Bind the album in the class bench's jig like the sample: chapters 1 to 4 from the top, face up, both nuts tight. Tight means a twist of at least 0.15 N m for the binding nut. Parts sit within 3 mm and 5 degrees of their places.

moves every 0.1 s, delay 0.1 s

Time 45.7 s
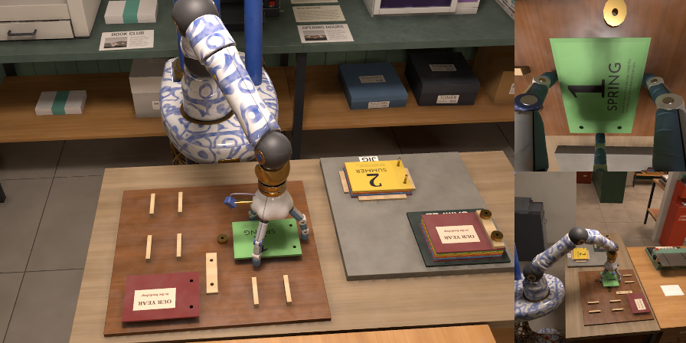C541 R507741467501600500543500590132t500424648i563536649m436537647e466634522

R500500500t500505500i495497500m504498500
Ri494496500m505497500
Rt500505500i493495500m507496500
Rt500507500m508495500
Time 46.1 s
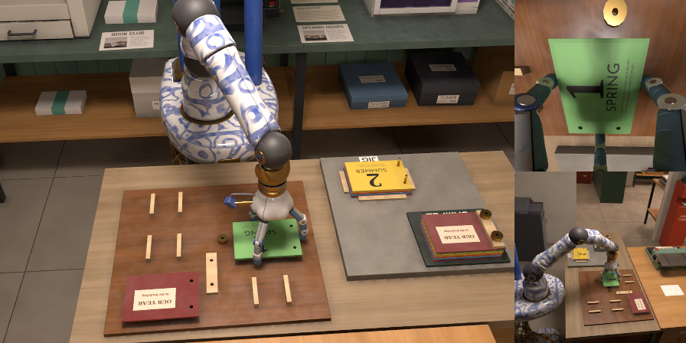C541 R507742467501600500543500590125t500427647i559535648m440535646e466634522

Rt500510501m510494501
R500499500t500514502m511493502
R500495500t500518503m512493503
R500490501
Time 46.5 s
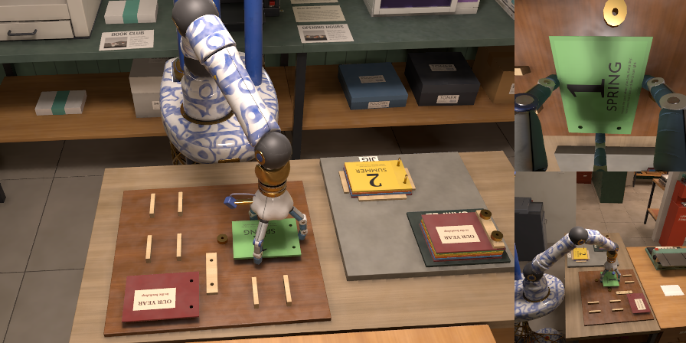C541 R507742467501600500543500590123t500430647i560535647m441534646e466634522

R503482504
R508476508t500507500m499497500
R518478519m498496500
R527485529m498494500
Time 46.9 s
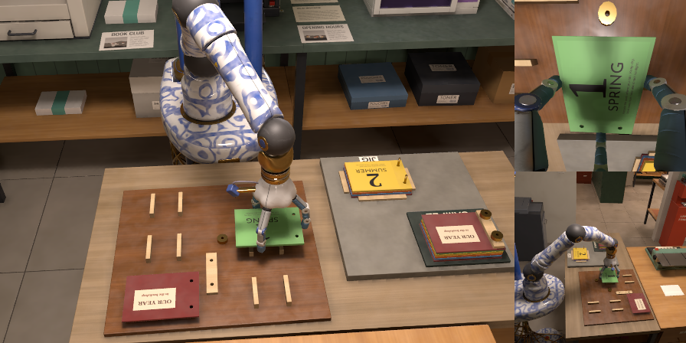C541 R510733470501600499543500590123t500432648i561537647m441535647e466630526

R531493535t500508500i493493502m501494500
R533498536501501500500m504495499
R533499536i495493501m507497500
R533499537
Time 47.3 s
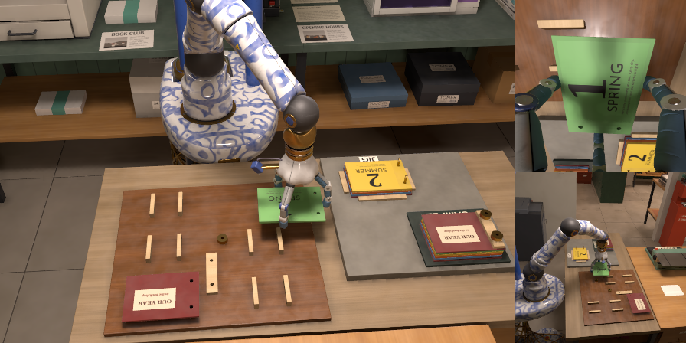C541 R523730485501600500544500590123t500432647i560537647m439532645e472625533

R533500537500500500500
R533500536
R534499536
R534499535
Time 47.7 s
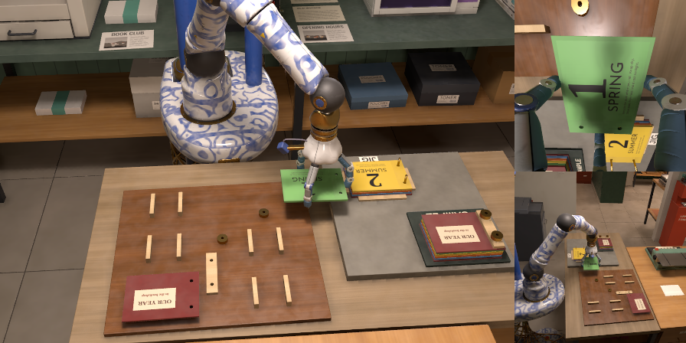C541 R538730502500600499544501590122t500432647i561537647m440533645e479623538

R536500531
R540500527500501499500
R541500521
R540499514
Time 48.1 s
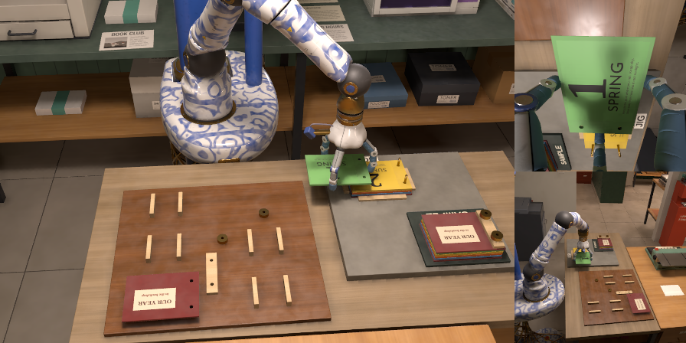C541 R554730515500600499545501590122t500432647i561537646m440533645e488624541

R531499507
R521500503
R511500502
hold
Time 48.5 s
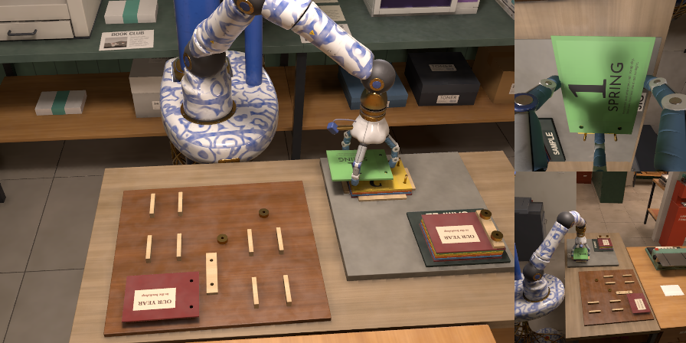C541 R566730518500600499545500589122t500432647i561537646m440533645e497628540

R500499500
hold
hold
hold
R505500500
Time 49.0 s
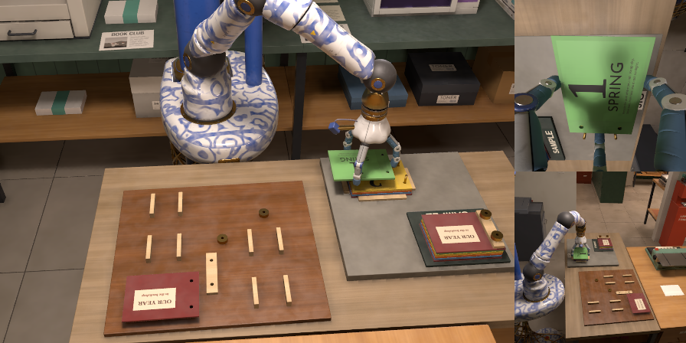C541 R567730518501600499545500590122t500432647i561537646m440533645e497629539

R512501499500499500500
R520501499
R524501500499499500500
R520501501499499499500
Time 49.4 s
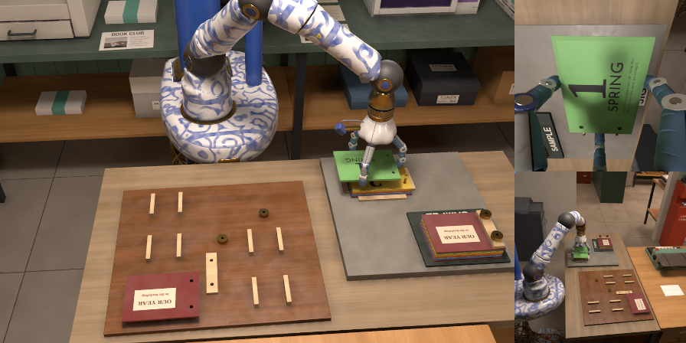C541 R572731518501600500544500590122t500432647i561537646m440533645e501631538

R515500501
R508501500
R503504500
R500505499
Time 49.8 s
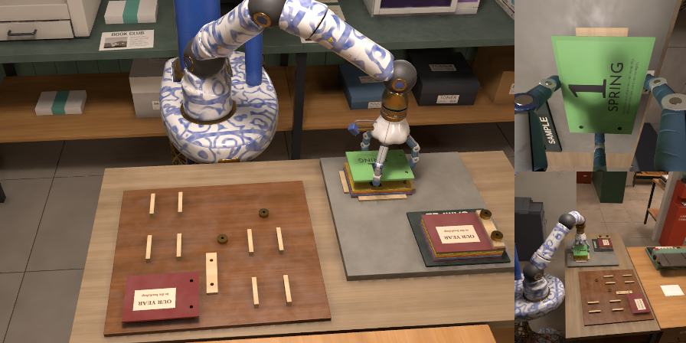C541 R579731519501600499543501590122t500432647i561537646m440533645e505635538

R499505500
R499505500
R500504500
R500502500
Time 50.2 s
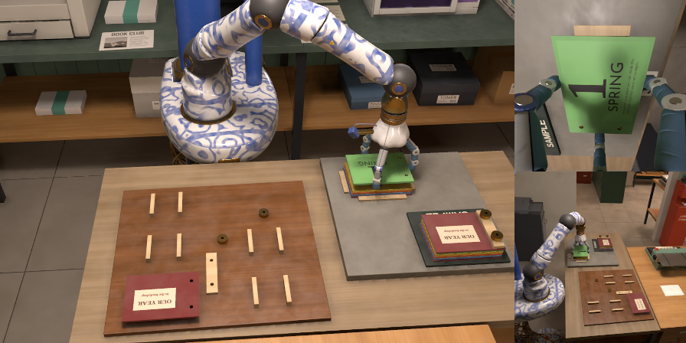C541 R579734519501600499543501590122t500432647i561537646m440533645e506636537

hold
hold
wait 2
R500503500
R500506500
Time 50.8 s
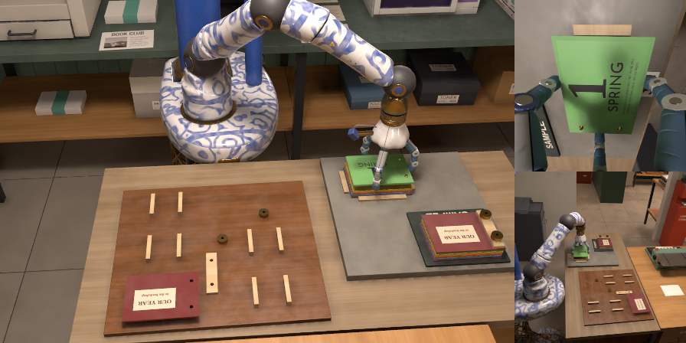C541 R579735519502600499543500590122t500432647i561537646m440533645e506636537

R500508500
R499507500
R499504500
hold
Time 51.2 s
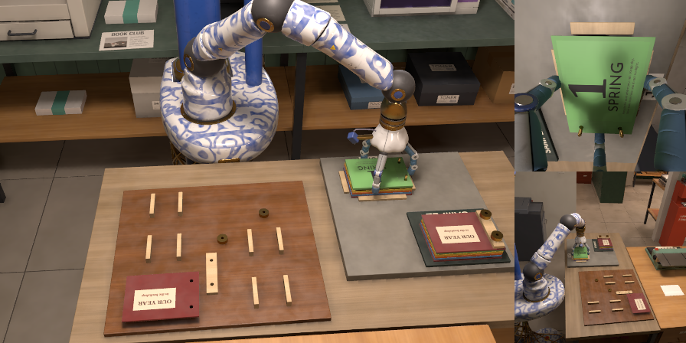C541 R579738519502600499543500590122t500432647i561537646m440533645e507637537

R500500500
hold
Rt500506501i495495501m501500501
Rt500502500i498498500
R500499500t500499500i501500500m499500500
R500498500t500498500i501500500
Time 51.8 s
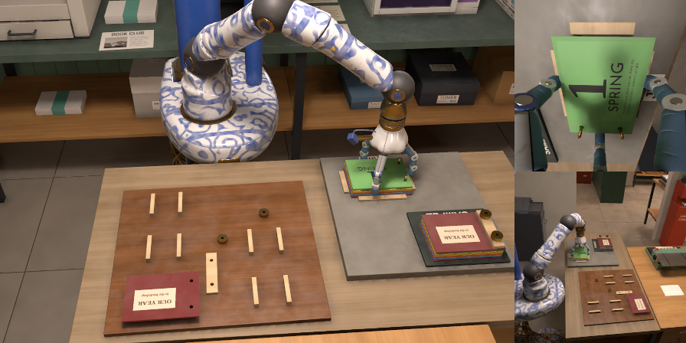C541 R579738519501600499543501590124t500432647i562537646m440534646e507637537

R499495500t500498500i502501500m498500499
R498488499t500498500m498501499
R496482497t500495500i504502500m494504500
R486476490499500498500t500493501i507503501m490507501
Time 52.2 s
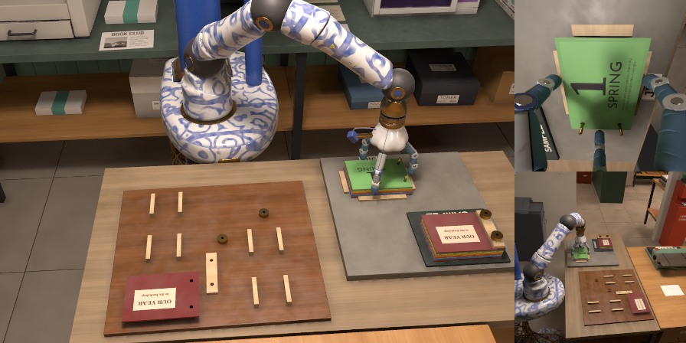C541 R578735518501600499543501590128t500429647i564539646m438534645e506636537

R473473482497500496500t500491500
R460479474495500494500
R453487470493500493500i500499500
R450490467491500492500t500499500i500499500m501500501
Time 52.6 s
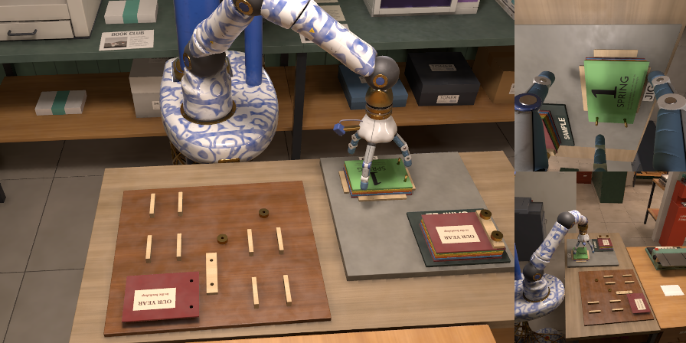C541 R568726511508600494543502590142t500419647i571542647m428541646e494627539

R450490467490500492500
R450491467488500493500
R450491467487500495500
R450492467488501497500
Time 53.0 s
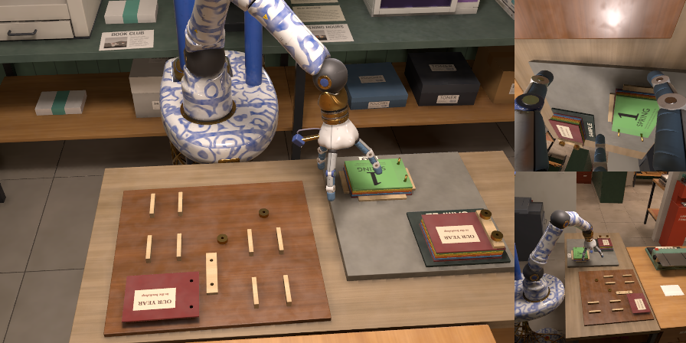C541 R547721495520596479544510589142t500418647i571541647m429541647e477617547

R450493467489501498500
R451495466490502501500
R452497466492502503500
R452499466496502505500
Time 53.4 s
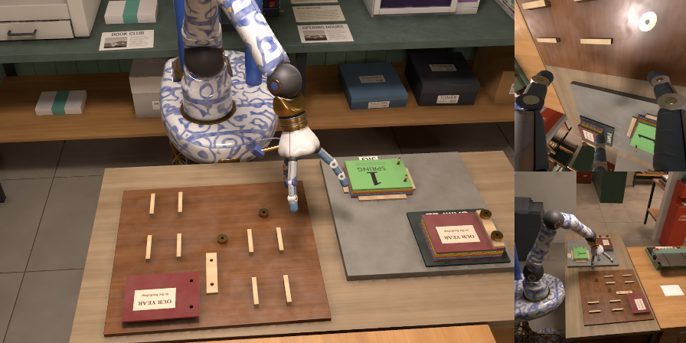C541 R525718480523590463545524586142t500418647i571541647m429541647e468613553

R451500466499502507500
R451503465502501508500
R451504465506501508500
R451506464509502507500
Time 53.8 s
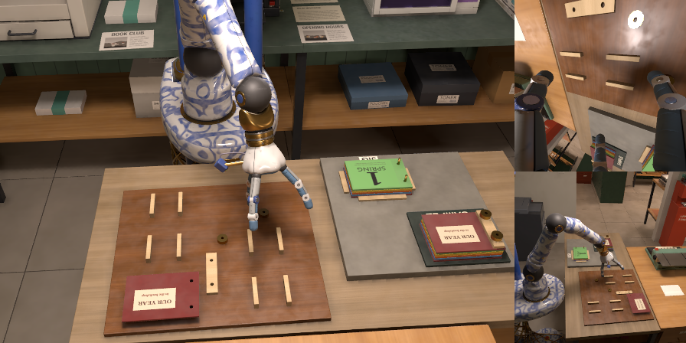C541 R504719464514591461544530585142t500418647i571541647m429541647e461616547

R451507464511501507500
R452509465512501506500
R452509465513501505500
R452509465513500504500
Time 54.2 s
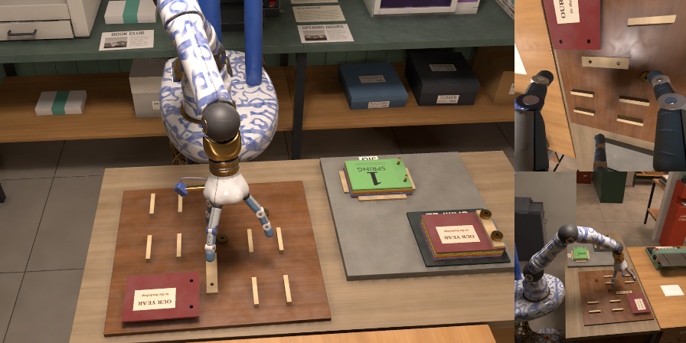C541 R482722448504597476543520588142t500418647i571541647m429541647e453626532

R452509464513500503500
R455509466511501502500
R462509471508501501500
R473510480504500500500
